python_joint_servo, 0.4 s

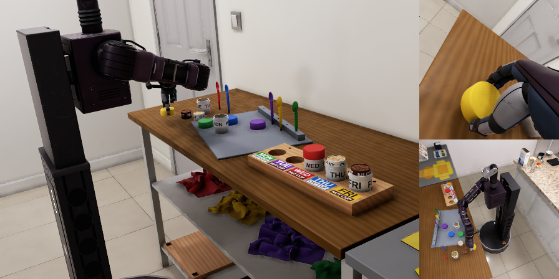R joints 69 -14 -94 79 -126 54 -152, 369 300 55, 0 0 -100, 31 95 0, 52, tips 13 7 105, 20 72 105, 5 71 105, -8 33 49, -18 34 44. Torso joints 698. Base. Camera -275 -1372 549, 42 84 -34, 88 -47 -9
arm.servo_j([1.207, -0.248, -1.633, 1.378, -2.207, 0.942, -2.659])
arm.gripper.move(0.052)
arm.move_thumb(0.013, 0.007, 0.105)
arm.move_index(0.020, 0.072, 0.105)
arm.move_middle(0.005, 0.071, 0.105)
arm.move_ring(-0.008, 0.033, 0.049)
arm.move_little(-0.018, 0.034, 0.044)
torso.move(0.698)
base.move(0.000, 0.000, 0.000)

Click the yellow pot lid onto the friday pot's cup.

arm.servo_j([1.301, 0.000, -1.538, 1.766, -2.217, 1.124, -2.474])
arm.gripper.move(0.037)
arm.move_thumb(0.013, 0.025, 0.103)
arm.move_index(0.019, 0.062, 0.104)
arm.move_middle(0.005, 0.061, 0.103)
arm.move_ring(-0.008, 0.034, 0.047)
torso.move(0.699)
